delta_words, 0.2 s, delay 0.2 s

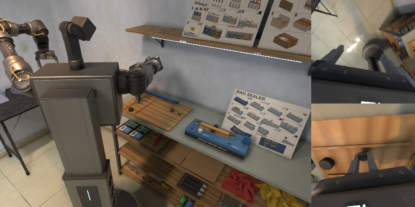R -148 834 1421, 0 100 -1, 45 1 89, 23. L -755 506 1330, 0 100 0, 100 0 3, 110. Base. Camera 864, 0 52 86, 100 1 0

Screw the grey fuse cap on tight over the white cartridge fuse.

R right 41 up 28 near 38 ccw 11 close 5 L right 0 B500500500
